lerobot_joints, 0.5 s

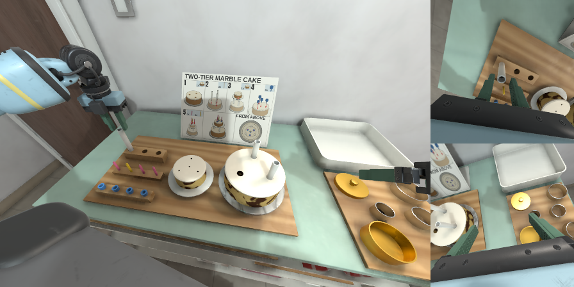R joints 101 63 -47 135 70 -93 54, 481 -263 226, 60 10 -80, 16 -99 -1, 110. L joints 131 75 -91 93 -87 100 -138, 482 497 166, 0 0 -100, 39 -92 0, 33. Torso joints 365. Base. Head 20 43. Camera 207 28 472, 69 25 -68, 34 -94 0
{"right_j1.pos": 101.0, "right_j2.pos": 62.9, "right_j3.pos": -47.2, "right_j4.pos": 134.7, "right_j5.pos": 70.3, "right_j6.pos": -93.4, "right_j7.pos": 53.8, "right_grip.pos": 100, "left_j1.pos": 131.3, "left_j2.pos": 74.8, "left_j3.pos": -90.7, "left_j4.pos": 93.3, "left_j5.pos": -86.6, "left_j6.pos": 99.8, "left_j7.pos": -138.2, "left_grip.pos": 30, "t1.pos": 365.2, "forward.pos": 0.0, "left.pos": 0.0, "turn_left.pos": 0.0, "pan.pos": 19.8, "tilt.pos": 43.0}

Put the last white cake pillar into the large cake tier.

{"right_j1.pos": 100.7, "right_j2.pos": 63.0, "right_j3.pos": -47.3, "right_j4.pos": 134.7, "right_j5.pos": 70.0, "right_j6.pos": -93.2, "right_j7.pos": 53.9, "right_grip.pos": 100, "left_j1.pos": 127.8, "left_j2.pos": 75.9, "left_j3.pos": -95.4, "left_j4.pos": 94.7, "left_j5.pos": -88.0, "left_j6.pos": 91.8, "left_j7.pos": -138.1, "left_grip.pos": 30, "t1.pos": 366.8, "forward.pos": -0.1, "left.pos": 0.1, "turn_left.pos": 0.0, "pan.pos": 19.7, "tilt.pos": 43.0}
